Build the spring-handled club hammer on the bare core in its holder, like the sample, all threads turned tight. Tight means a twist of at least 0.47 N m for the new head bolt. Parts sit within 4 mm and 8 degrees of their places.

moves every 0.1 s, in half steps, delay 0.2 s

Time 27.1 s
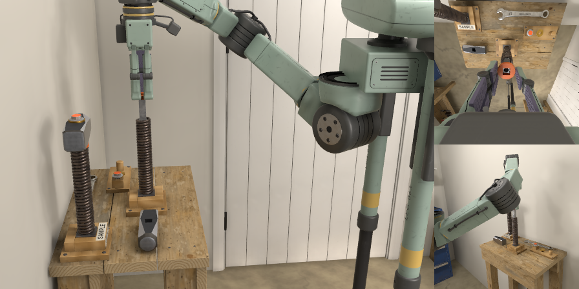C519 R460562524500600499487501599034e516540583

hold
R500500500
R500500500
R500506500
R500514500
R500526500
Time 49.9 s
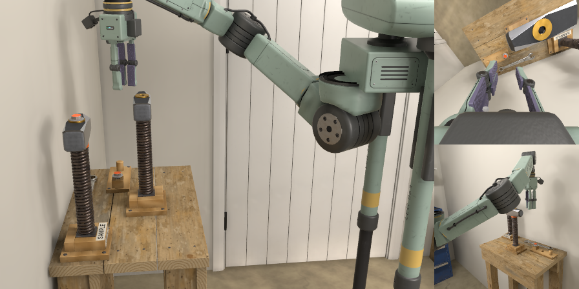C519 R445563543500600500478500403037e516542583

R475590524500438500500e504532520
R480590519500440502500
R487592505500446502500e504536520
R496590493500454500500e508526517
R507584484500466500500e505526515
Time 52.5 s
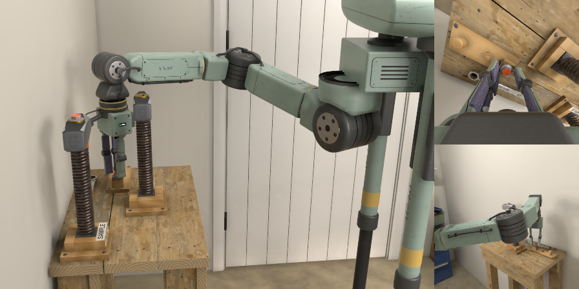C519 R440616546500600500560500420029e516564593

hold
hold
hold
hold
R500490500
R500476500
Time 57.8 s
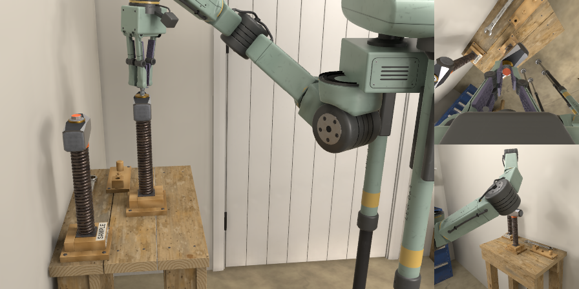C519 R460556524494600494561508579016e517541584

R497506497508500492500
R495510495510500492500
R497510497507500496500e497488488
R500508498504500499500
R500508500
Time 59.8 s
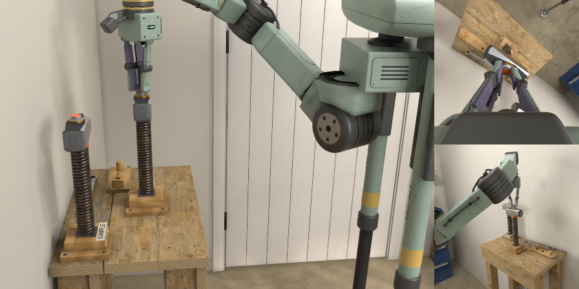C519 R460558524500600500561500420016e521531580

R500502500500612500500e504496499
R500502500500612500500e500500500
R500502500500614500500e496506501
R500502500500610500500e500500500
R500502500500614500500e500500500
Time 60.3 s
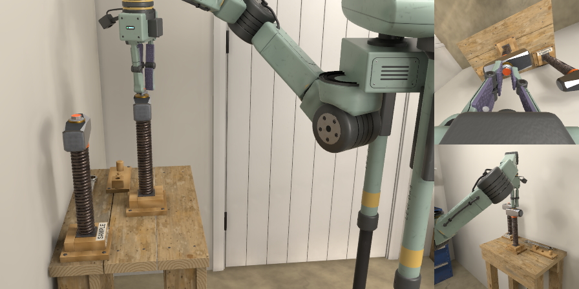C519 R460558524500600500464500407016e521531580

R500502500500614500500e502496500
R500502500500610500500e502498500
R500502500500612500500e500500500
R500502500500612500500e504494499
R500502500500606500500e514482497
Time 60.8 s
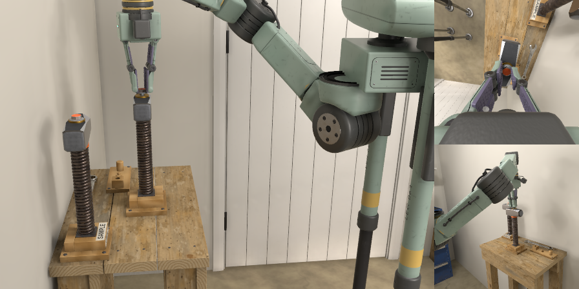C519 R460558524500600500402500481016e522531580

R500500500500568500500
R500500500500528500500
hold
hold
R500500500500500500511
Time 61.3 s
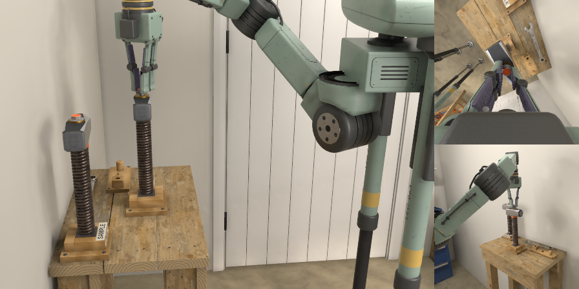C519 R460558524500600500409500541016e524528579

hold
hold
hold
R500500500500492500500
R500500500500452500500
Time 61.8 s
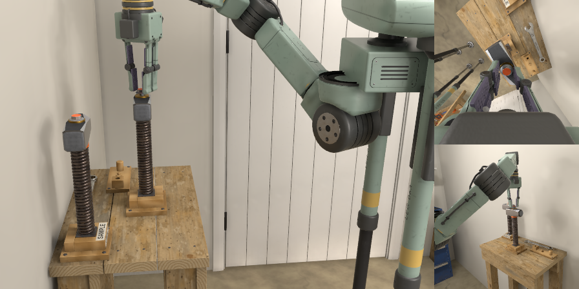C519 R460558524500600500409500541028e524528580

R500500500500410500500
R500502500500390500500e465546508
R500502500500386500500
R500500500500388500500
R500500500500386500500e486520501
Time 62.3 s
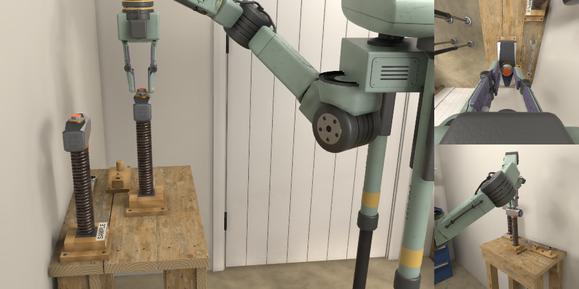C519 R460559524500600500405500468028e517536581

R500500500500386500500e498502498
R500500500500384500500e502498500
R500500500500384500500e500500500
R500500500500384500500e500500500
R500500500500384500500e500500500
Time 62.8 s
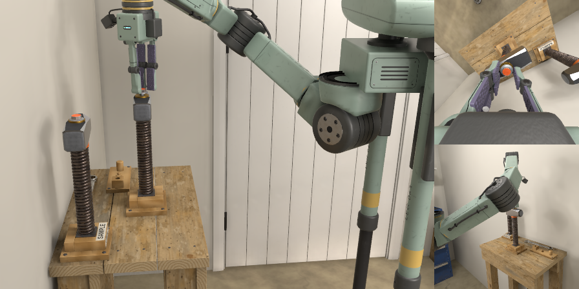C519 R460558524500600500469500405027e516539581

R500500500500384500500e500500500
R500500500500386500500e500500500
R500500500500384500500e500500500
R500498500500384500500e502500502
R500500500500386500500e502500502
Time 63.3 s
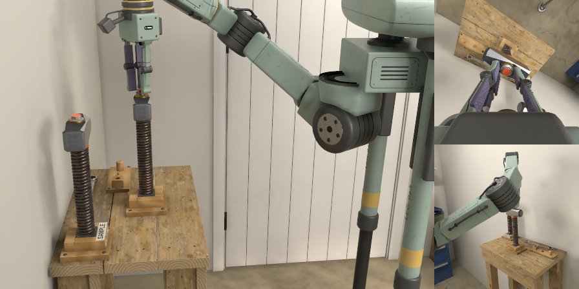C519 R460558524500600500567500426027e515539581

R500500500500386500500e500500500
R500500500500386500500e500500500
R500500500500384500500e500500502
R500500500500384500500e500502502
R500500500500386500500e500500500
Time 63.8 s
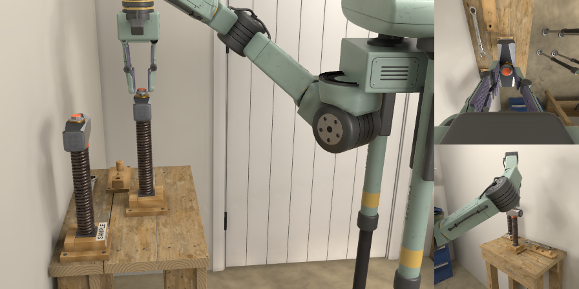C519 R460558524500600500598500520027e515539581

R500500500500384500500e500500500
R500500500500386500500e500498500
R500500500500386498500e500500500
R500500500500406498500e500500498
R500500500500428500500e502500500
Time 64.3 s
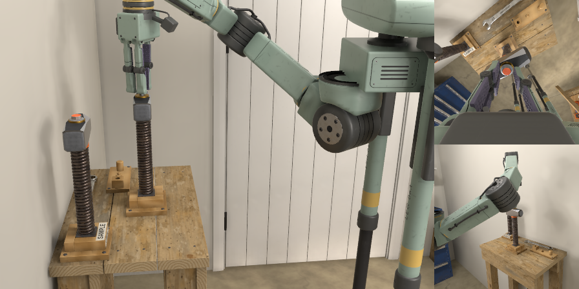C519 R460558524500600500532500595027e516539581

R500500500500460500500
R500498500500486500500
hold
R500500500500500500473
hold
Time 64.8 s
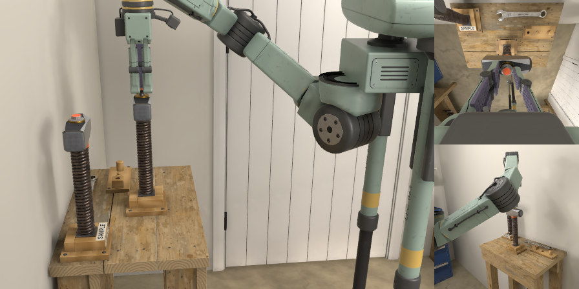C519 R460558524500600500489500599027e515539581

hold
hold
hold
hold
hold
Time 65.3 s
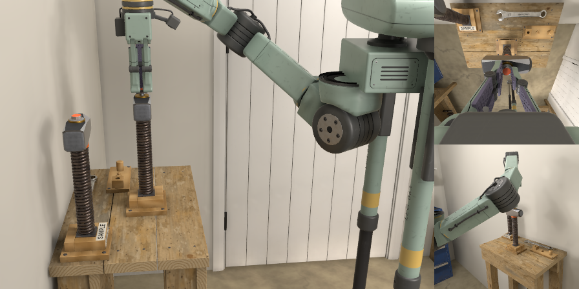C519 R460558524500600500489500599017e515539581

hold
R500500500500546500500
R500500500500590500500
R500500500500608500500e534456497
R500500500500612500500
R500500500500612500500e516478497
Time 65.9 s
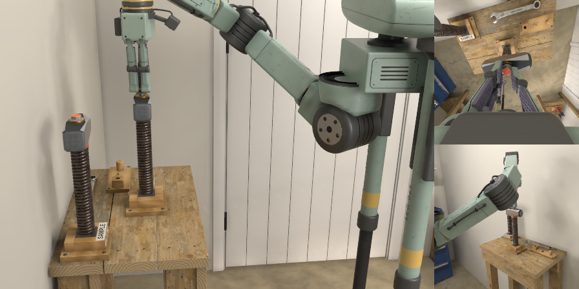C519 R460558524500600500520500598016e518536581

R500500500502610500500e496504501
R500500500500610500500e496504501
R500500500500612500500e502498500
R500500500500612500500e502498500
R500500500500612500500e500500500
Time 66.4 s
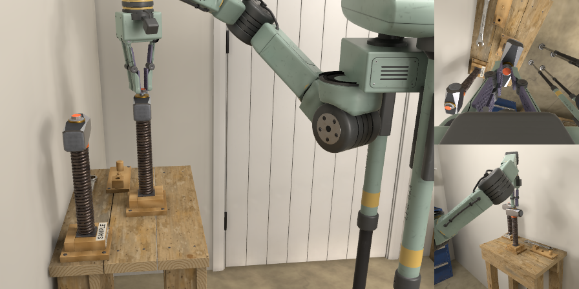C519 R460558524500600500593500536016e521532580

R500500500500612500500e498502500
R500500500500610500500e496504501
R500500500500612500500e502496498
R500500500500610500500e500498498
R500500500500610500500e502496500
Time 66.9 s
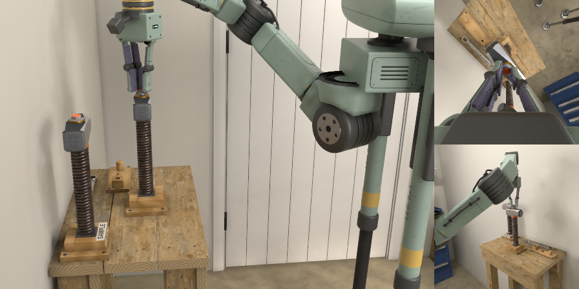C519 R460558524500600500580500440016e521532580

R500500500500612500500e500498500
R500500500500610500500e496504501
R500500500500612500500e498502498
R500500500500614500500e500498498
R500500500500612500500e500500500
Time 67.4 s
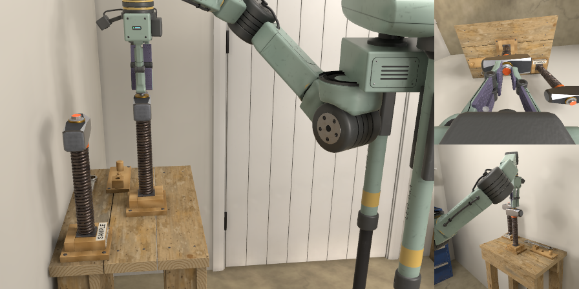C519 R460558524500600500493500400016e521531580

R500500500500612500500e500500500
R500500500500610500500e498502500
R500500500500612500500e498502500
R500500500500610500500e504496499
R500500500500610500500
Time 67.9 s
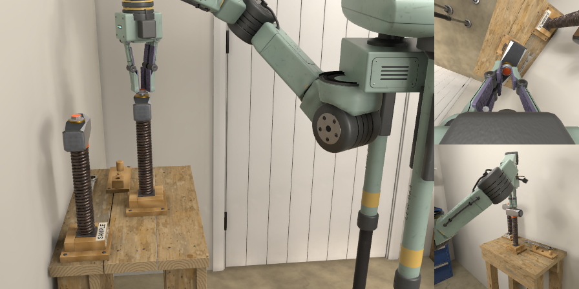C519 R460558524500600500412500453016e521531580

R500500500500606500500e517480494
R500500500500568500500
hold
R500500500500504500500
hold
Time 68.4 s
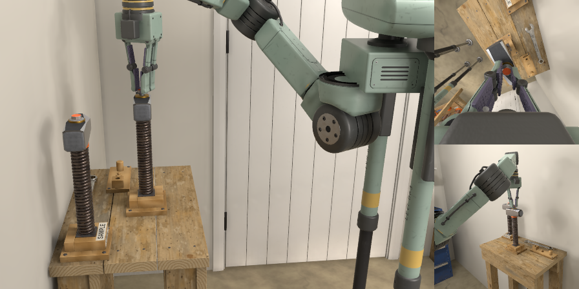C519 R460558524500600500408500538016e524528579

R500500500500500500511
hold
hold
hold
R500500500500492500500
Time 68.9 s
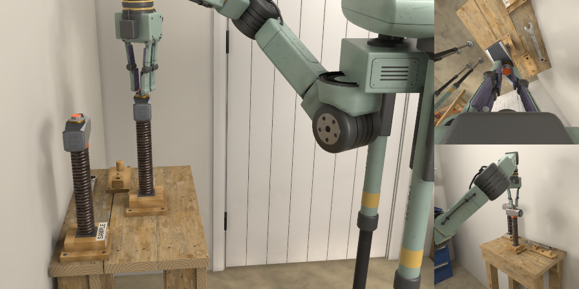C519 R460558524500600500408500540022e524528579

R500500500500454500500
R500500500500412500500
R500502500500388500500e463548510
R500502500500386500500
R500500500500384500500
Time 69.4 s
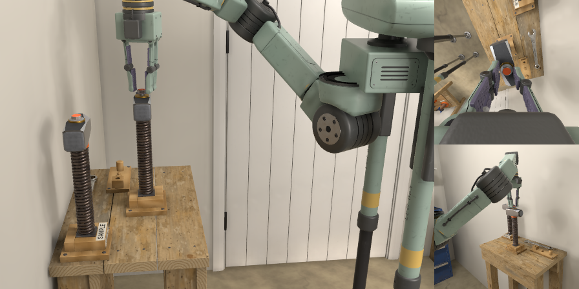C519 R460558524500600500400500509028e521531580

R500500500500386500500e485518499
R500500500500384500500e496504499
R500500500502384500500e500498498
R500500500500384500500e500498498
R500500500500386500500e500498500
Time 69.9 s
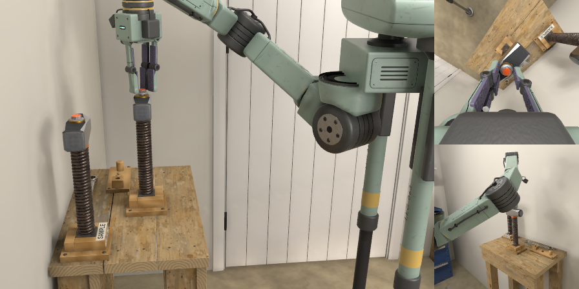C519 R460559524500600500441500419028e516539581

R500500500500386500500e500500500
R500500500500384500500e500500500
R500500500500382500500e500500500
R500500500500384500500e500500500
R500500500500386500500e500500500
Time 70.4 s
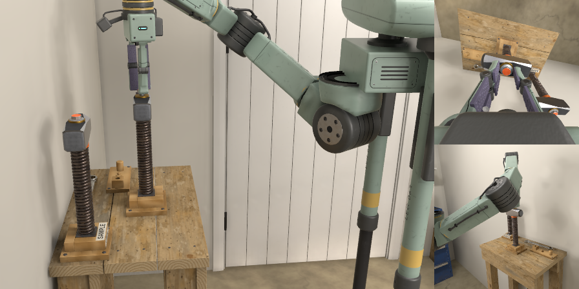C519 R460559524500600500541500409028e515539581

R500500500500386500500e500500500
R500500500500384500500e500500500
R500500500500384500500e500500500
R500500500500384500500e500500500
R500500500500386500500e500500500
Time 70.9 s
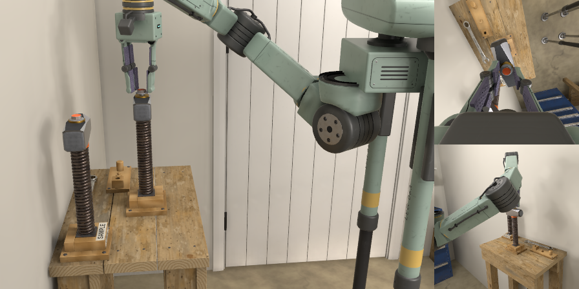C519 R460558524500600500599500489028e515539581

R500500500500384500500e500500500
R500500500500382500500e500500500
R500500500500386500500e500500500
R500500500500390500500e500500500
R500500500500408500500e500498500
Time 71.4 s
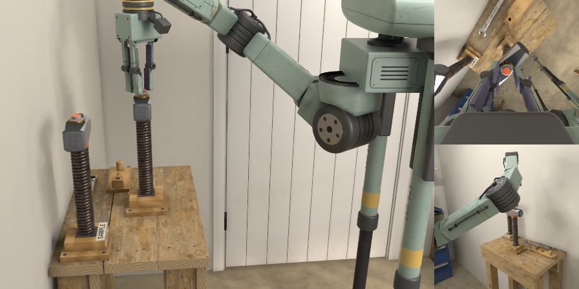C519 R460558524500600500559500581028e515539581

R500500500500430500500e500498500
R500500500500460500500
R500500502500486500500
hold
R500500500500500500473
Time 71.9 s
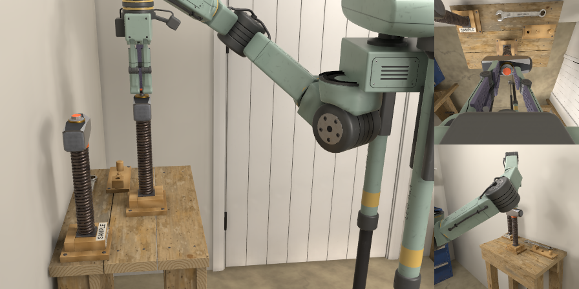C519 R460558524500600500490500599028e515539581

hold
hold
hold
hold
hold
